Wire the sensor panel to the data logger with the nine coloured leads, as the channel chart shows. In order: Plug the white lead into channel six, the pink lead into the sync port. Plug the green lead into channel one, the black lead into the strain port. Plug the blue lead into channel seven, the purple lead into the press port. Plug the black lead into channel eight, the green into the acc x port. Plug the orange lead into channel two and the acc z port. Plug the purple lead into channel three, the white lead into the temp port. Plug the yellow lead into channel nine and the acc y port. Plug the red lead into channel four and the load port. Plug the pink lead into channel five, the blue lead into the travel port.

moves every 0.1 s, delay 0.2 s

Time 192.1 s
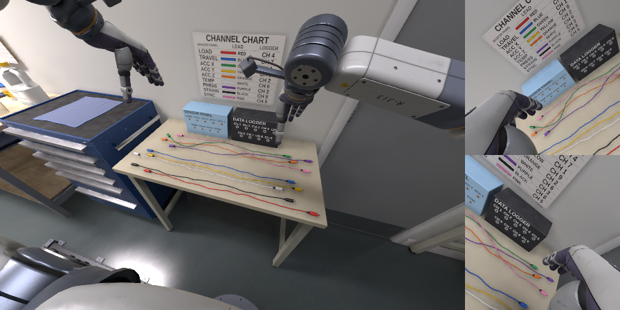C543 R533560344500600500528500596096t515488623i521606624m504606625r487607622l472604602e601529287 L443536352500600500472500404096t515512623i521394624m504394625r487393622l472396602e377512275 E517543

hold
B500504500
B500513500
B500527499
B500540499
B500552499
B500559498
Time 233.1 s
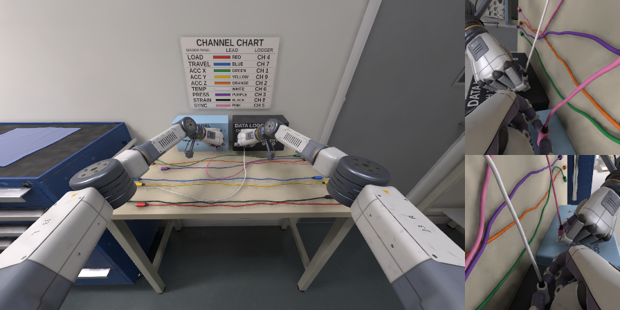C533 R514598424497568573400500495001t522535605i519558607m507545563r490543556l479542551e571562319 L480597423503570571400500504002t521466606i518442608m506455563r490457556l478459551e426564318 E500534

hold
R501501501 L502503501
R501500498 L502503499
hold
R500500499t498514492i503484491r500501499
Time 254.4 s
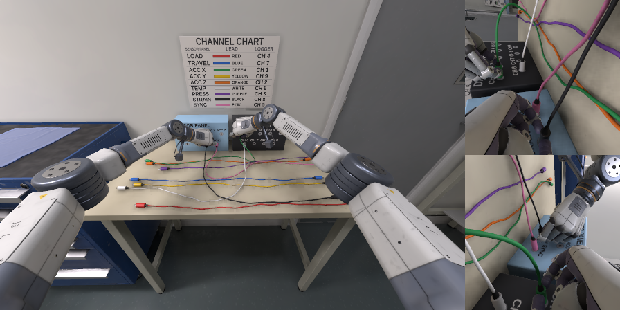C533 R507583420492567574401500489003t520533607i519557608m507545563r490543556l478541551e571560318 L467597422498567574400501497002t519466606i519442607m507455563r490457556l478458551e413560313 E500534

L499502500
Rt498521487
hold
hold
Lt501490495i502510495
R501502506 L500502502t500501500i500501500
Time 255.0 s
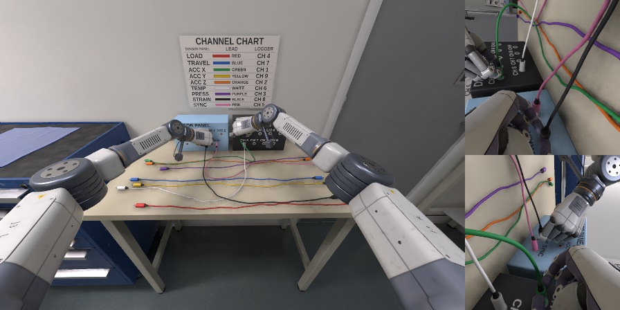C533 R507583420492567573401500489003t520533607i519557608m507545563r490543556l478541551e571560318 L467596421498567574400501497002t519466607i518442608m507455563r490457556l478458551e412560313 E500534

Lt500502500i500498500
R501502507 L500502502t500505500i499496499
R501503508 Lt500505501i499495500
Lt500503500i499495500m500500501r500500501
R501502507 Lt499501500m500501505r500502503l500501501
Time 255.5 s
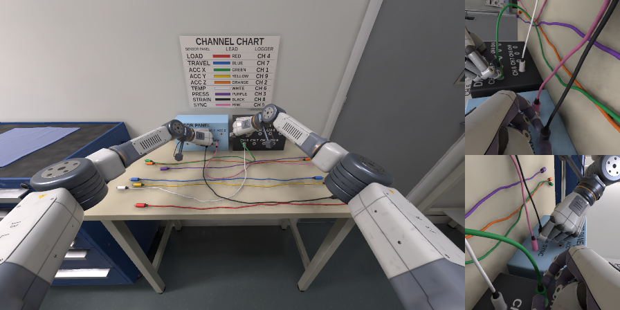C533 R508583420492567573401500489003t520533607i519557608m507545563r490543556l478541551e570560319 L467597421498567574400500497007t519469607i518439607m507455563r490457556l478458551e412560313 E500534

Lm500501506r500502506l501502505
R501502506 L500501501m500500507r500501504l500501504
R501502507 Lm500500506r500500503l500501503
Lm500500505r500500502l501502503
R501502508 Ll501502503
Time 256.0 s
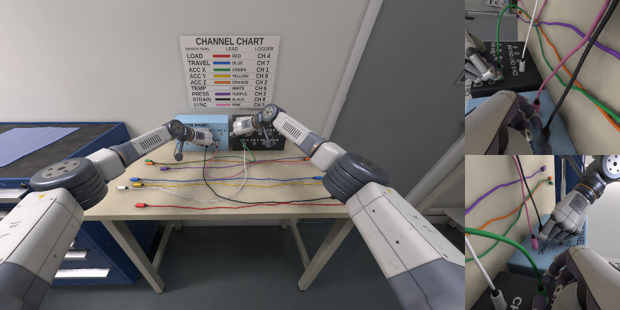C533 R508583421492567573401500489003t519533607i519557608m507545563r490543556l478541551e569560319 L467596421498567574400500497010t518471607i517435608m507456570r490459561l478460555e412560313 E500534

Lm500500502r500500502
R502502509t501520488 Lr500500502
Lr500500502l500499501
R502503510 Lr500500502
R502503510 Ll500499501
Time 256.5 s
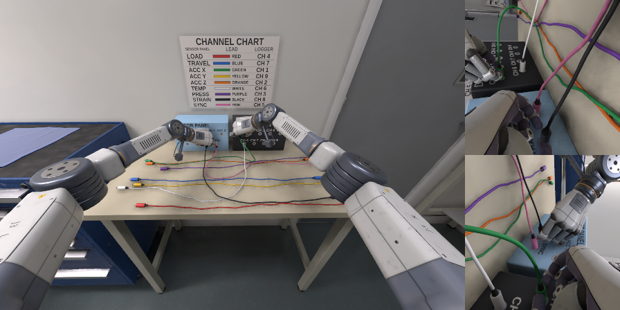C533 R508583422492567573401500489003t520533606i519557608m507545563r490543556l478541551e568560319 L467596421498567574400500497010t518471607i517435608m507457574r490459564l479462558e412560313 E500534

Lr500501501
R503504510
hold
R503504510
hold
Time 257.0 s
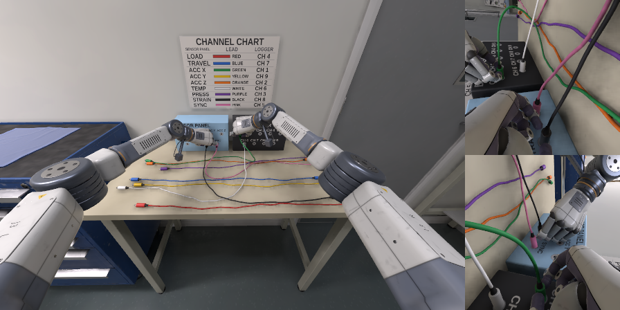C533 R508583423492567573401500489003t522533606i519557608m507545563r490543556l478541551e567560319 L467596421498567574400500497010t518471607i517435608m507457574r490460566l479461559e412560313 E500534

R501503506
R500503502
R500503501
hold
hold
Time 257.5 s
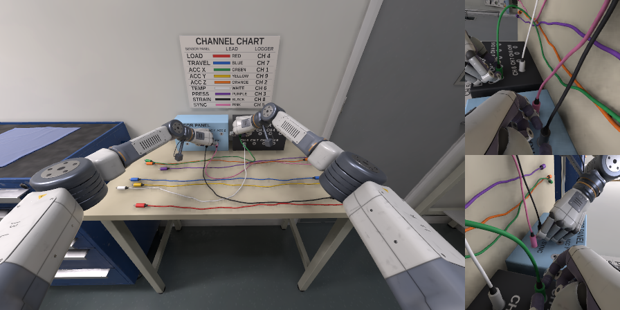C533 R507583422492567574401500489003t522533606i518557608m507545563r490543556l478541551e567560319 L467597421498567574400500497010t518471607i517435608m507457574r490460566l479461559e412560313 E500534

hold
Ll500500501
hold
L500502502
hold
Ll501500500
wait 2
R499502500
R499502499
hold
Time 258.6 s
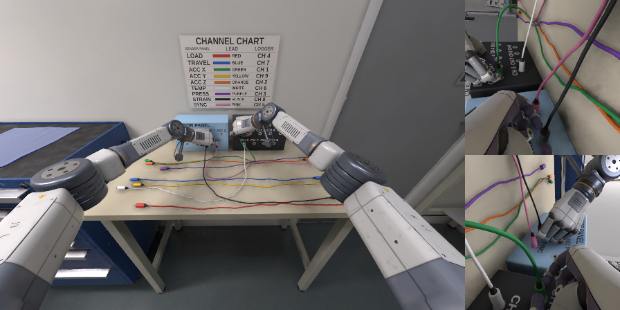C533 R508583422492567574401500489003t522533606i518557608m507545563r490543556l478541551e568560319 L467597421498567574400501497010t518471607i517435608m507457574r490460566l479461560e412561313 E500534

R499502499
Ll499500500
hold
hold
R499501501t500511494i502490494 L500502502i500499500
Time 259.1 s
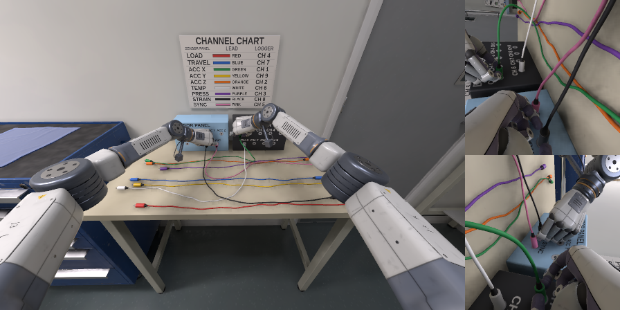C533 R507583421492567574401500489003t521533607i518557608m507545563r490543556l478541551e568560318 L467597421498567575400501497010t518471607i517435608m507457574r490460566l479461560e412561312 E500534

Rt501500500i500499500
Rt500498500i500502500 L500501502
R499499500t500495501i499505500 L500500501
R500494496t499492501i499509499m500499503r500499502l500499501 L500494497
R500488490500501500500t497493499m500499507r500497504l500499504e517491498 L500488491499499501500l500499501
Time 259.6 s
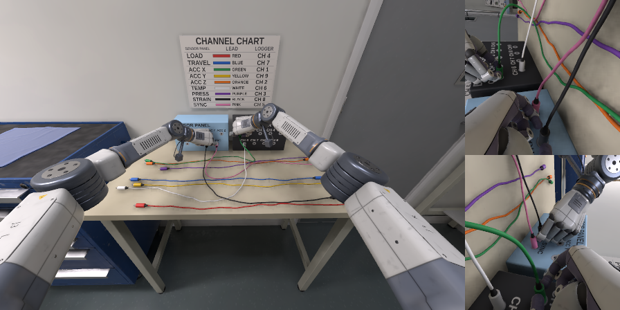C533 R507583421492567574401500489005t521532607i518558609m507545563r490543556l478541551e568560318 L467597421498567575400501497011t518471607i517434608m507456574r490460566l479461559e412561313 E500534

R502483478501505500500t497499499m500499509r500499503l500499503 L500481481500495501500
R504482466500509500500i500501500r500497504l501499506 L500480474500490500500
R512488464500513500500t499503500m499500505r500498504 L499484473500486500500l500500499e479456486
R520495469500516500500 L497491476499484500500e487458488
R528501476500518501500r500500502l500500502 L493496480499482500500e490469489
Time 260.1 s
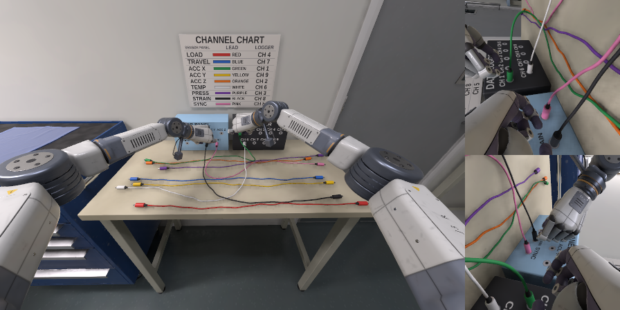C533 R508576411498567574400500497013t518527607i517566608m507544572r490540561l479540556e580555316 L467589414491567574401500488011t518471607i517434608m507456574r490460566l479460560e405553309 E500534

R531501479499519501500m500500501r500500502 L488498483499480499500
R534501481499520500500 L485498484500479499500
R535500482499520500500r500501501 L482498486500479499500
R536501483500520500500r500501501 L481499487500479500500
R536502484500520500500 L480500489500480500500
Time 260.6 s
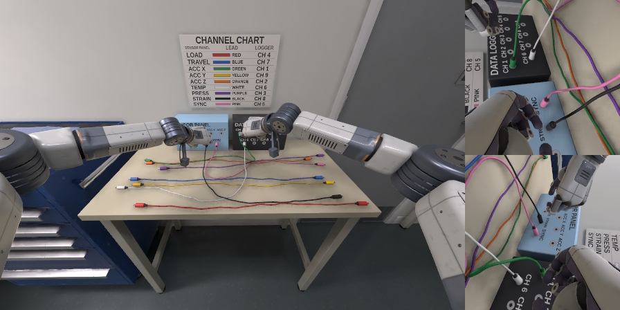C533 R524576400521567571404500528012t518528607i518566608m506543574r490539565l479540559e598549308 L461588404469567567409500458011t518471607i517434608m507456574r490460566l478461559e399539304 E500534

R535502484500520500500 L480502490500480500500
R535502484499520500500 L480502490500480500500
R535502484499520500500 L479502490500479500500e502498501
R535503484499519500500 L479502490500480500500e503496501
R535505484500520500500 L479503491500480500500e504496502
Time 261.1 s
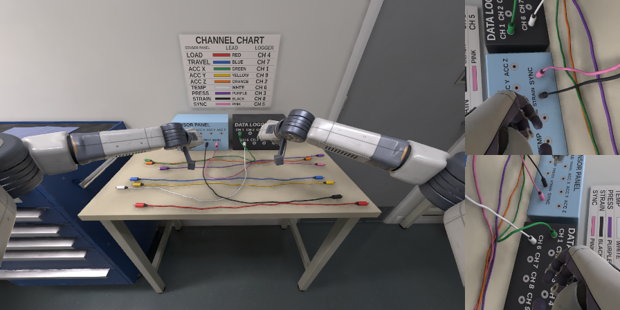C533 R542577391543567560419500559012t518528607i518566608m506543574r490540566l479540559e607549302 L450588398448567553429501430011t518471607i517434608m507456574r490460566l478461559e397540302 E500534

R536508484500520499500 L480503491500480500500
R535510484500520499500 L480504491499479501500
R534512484499520500500 L480505490499479501500
R533514485499520500500e508503493 L480506490500480501500
R532517485500520500500e505503495 L480507491500480500500
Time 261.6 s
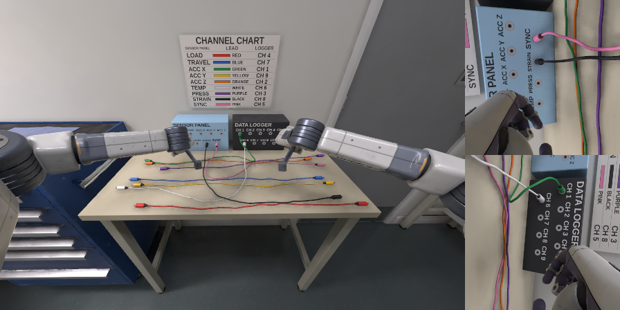C533 R561580383561567543443500582012t518528607i518566608m506543574r490540566l479540559e613550297 L439590392433567532457500410011t518471607i517434608m507456574r490460566l478461559e398539303 E500534

R531518486500520499500 L480508491500480500500
R531520486500520499500 L480508491499479500500e508502505
R531520486499519500500 L481508491500480500500e509500506
R530520486499519500500 L481508491500480500500e508503506
R526518488500517500500 L484508492500483501500
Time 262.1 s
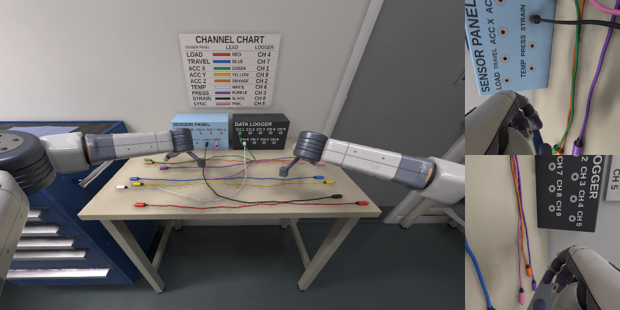C533 R577588375571567520473500596012t518528607i518566608m506543574r490540566l479540559e616552294 L429593387426567507490500400011t518471607i517434608m507456574r490460566l478461559e401541305 E500534

R519514491500513499500 L488507495499487501500
R512508495500508499500 L493504497499492500500
L497501498500497500500
hold
L500500500
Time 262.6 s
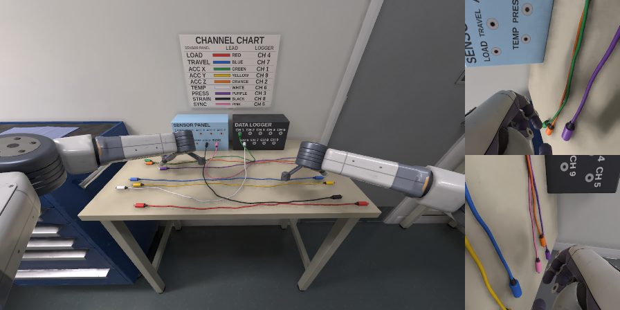C533 R587596370574567504495500600012t518528607i518566608m506543574r490540566l479540559e618556293 L423596383427567490513500401011t518471607i517434608m507456574r490460566l478461559e403543307 E500534

hold
R500505500 L500504501
R501515500500502500500 L500514501
R502523500 L501523501
R501524501500502500500 L501525502
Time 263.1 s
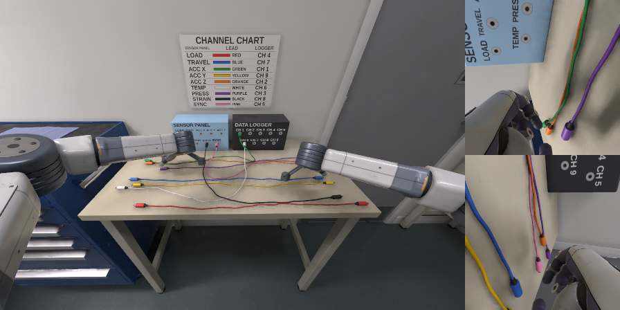C533 R587596370574567503495500600012t518528607i518566608m506543574r490540566l479540559e618556293 L423597383426567491513500401011t518471607i517434608m507456574r490460566l478461559e403543307 E500534

R501520501 L501519502
R500515500500501500500 L500514500
R500510500 L500510499
hold
Lt500501500
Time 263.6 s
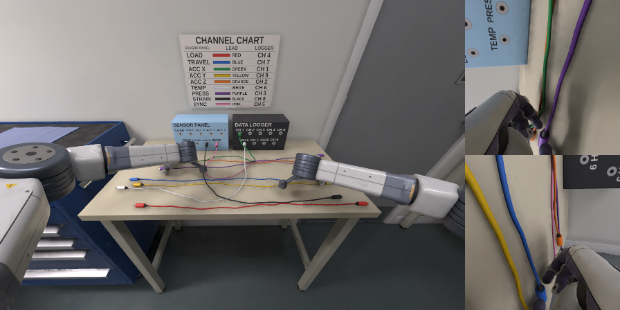C533 R588606370574567501498500600012t518528607i518566608m506543574r490540566l479540559e617560294 L423606384426567491513500401011t518471607i517434608m507456574r490460566l478461559e405548308 E500534

Li500501500
hold
hold
Rt500504500i500496500 Lt501498501i500504500
R501501501t501505500i501495500 L499503500t501496500i501505500
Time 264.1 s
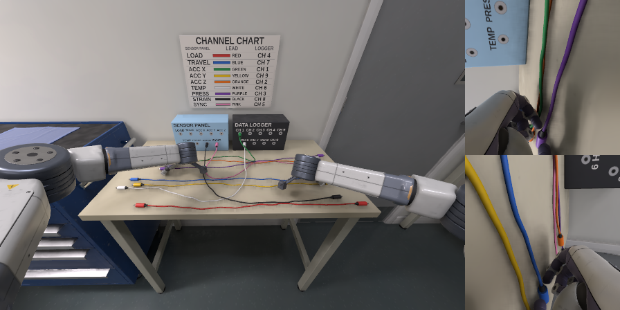C533 R588607370574567501498500600012t517528606i517566608m506543574r490540566l479540559e617561294 L423607384426567491513501401011t517471606i517434608m507456574r490460566l478461559e405549309 E500534

hold
Ri501495500 L499503500i501505500
R500501500i500495500 Lt500498500i500505500
Rt500501500i500495500
Ri500499500 Lt500503500i500505500
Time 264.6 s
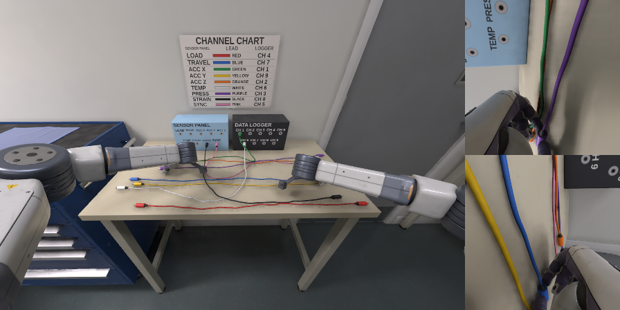C533 R588607370574567501498500600004t517533606i518561608m506543574r490540566l479540559e617561294 L423607384426567491513501401005t517467606i518438608m507456574r490460566l478461559e404549309 E500534

Rt501502498i501496498m500500499 Lt501500500i500502499
R500500500t501507496i501492496m500500497r500500497l500500498 L499503499t501496498i501505497m500500498r500499498l501500499
R500499500t501509496i502490495l501500497 L500501499t501491497i502508496m500500497r500500497l501500497
R500495500t501508497i502492496m500500497 L500496500t501491496i502509496m500500497e500494499
R499489501500499500500t501505498i501494497m500500497r500500497l501501498 L499489500499501500500m500500497r500500497e499489498
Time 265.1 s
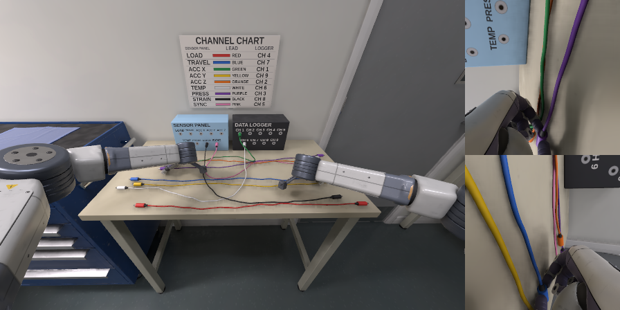C533 R588606370574567501498500600002t517533606i518558608m506543572r490540564l478540558e617561294 L423607384426567491513501401003t517467606i518441607m507456573r490460565l479460559e404549309 E500534

R496477503500495500500t500504498i500495498m500500497l500500498 L495479499500507500500t501491496i501509495m500500497r500500497l500500498
R492468506500489500500m500500497r500500497l500500498e505484496 L488471498500512500500t501494498i501507497m500500497l500500498
R487465509500484500500t500504498m500500497r500500497l500500498 L482472496500517500500t500496499i500505498m500500497r500500497l500500498
R484471510500482500500m500500497l500501498 L479477496500519500500m500500497l500499498
R480478513500481501500 L478481497500521500500m500500497r500499497l500499498
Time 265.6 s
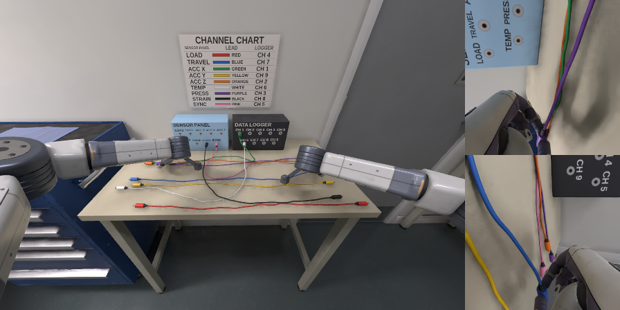C533 R586597372574567508489500599002t518534606i518558608m506543568r491540560l479540555e618558293 L420598383426567499502500400002t518466606i519442608m507456568r490460561l479460555e400544305 E500534

R477482516500480501500t500505498i501494497m500501498r499501498l500501498 L480481500500521500500t500496498m500500497l500499498
R473487516500480500500t500506497i501493496m500501498 L492483504500521499500t500495497i501506496l500499498
R472491516500480500500t501507497l500501498 L506485508500521499500t500494497i501507496m500499498r499499499
R471495516500480500500t501508496i502492495r500501499 L519490511500521500500i501506497
R471497516500480500500t501509496i502491495m500501499e496498504 L524495512500521500500i501507496r499499499
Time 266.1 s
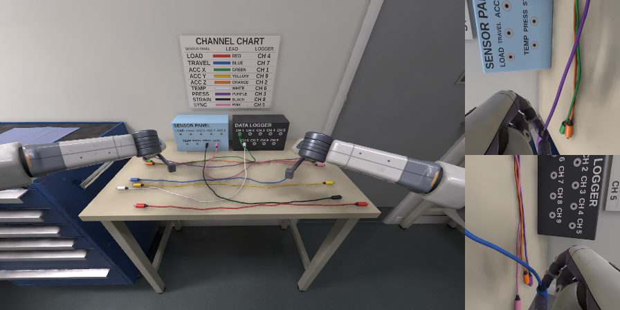C533 R574588379567567532457501590003t517534606i518558608m506544564r490541557l478541552e619554292 L413589385430567524467500406002t518466606i518442608m507456564r491459557l478459552e384541291 E500534

R470499515500480501500t501509495i502490495r500502499e496497504 L527499511500521500500t501493497i502508496r500499499
R470499515501480501500e495499505 L526500511500521500500t501492496i502509495
R470500515501480501500e494500506 L527500510500521499500t501491496r500498499
R470501515500480500500 L527500511500521499500
R471501516500480500500 L527500511500521499500
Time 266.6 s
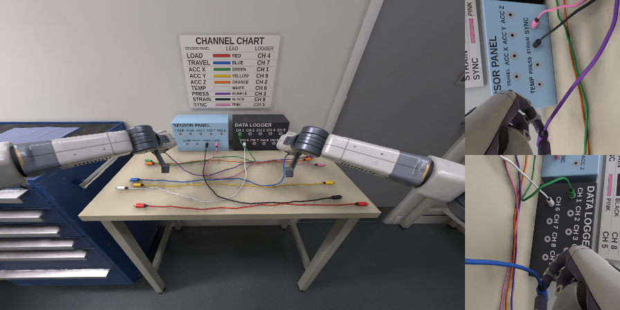C533 R559587388553567552429500571003t518534606i519558608m506545563r490543556l478542551e616553295 L425587391443567547436500423003t518466606i519442608m507455563r490458556l478459551e382541290 E500534

R470500516500480500500 L527500511500521500500
R470500515500480501500 L526501510500521500500
R470500515500480501500 L526501510500521500500
R471501516500480500500 L526502512500521499500e513493509
R471502517500480500500e482498513 L526503513500521499500e514497511
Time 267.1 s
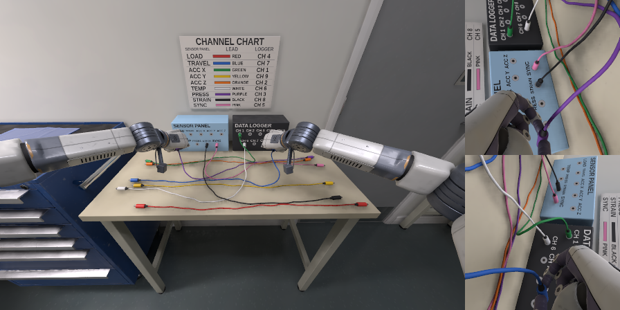C533 R543587396532567566410501543003t518534606i519558608m506545563r490543556l478542551e611553299 L439588397463567564413500450003t518466606i519442608m507455563r490457556l478459551e384540292 E500534

R472505519500480500500 L524504515501521500500
R475507520501480501500 L522507516500521500500
R480514522501481501500 L517513518500521500500
R488519524500483500500 L511517520500520500500
R494521525500489500500 L505520522501513500500
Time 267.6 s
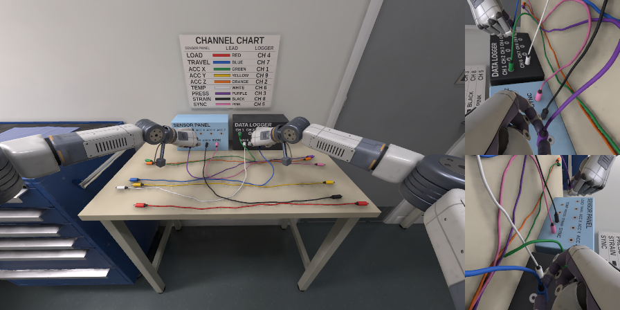C533 R529588405508567574401500511003t518534606i519558608m506545563r490543556l478542551e602553306 L452589404487567573401500483003t518466606i519442608m507455563r490457556l478459551e391542298 E500534

R497518523 L502519523501506500500
R500511517 L500513518
R500505511t500507497i501493496 L500506512t501494497i501507496l500500499
Rt500504498i500495497 L500501506t500496498i500504498
Ri501495497 L500500502500500500500
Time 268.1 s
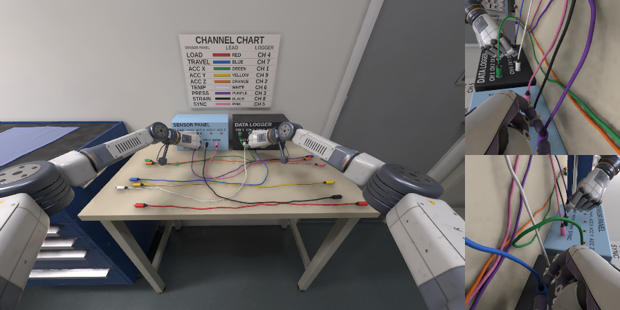C533 R526596416499567574400500499003t518533606i519558608m506545563r490543556l478542551e591563311 L455597414499567574400500498003t518466606i519442608m507455563r490457556l478459551e399558305 E500534

L500500500l500500501
Rm500500501 Lr500500501
hold
hold
R500500501
L500498500
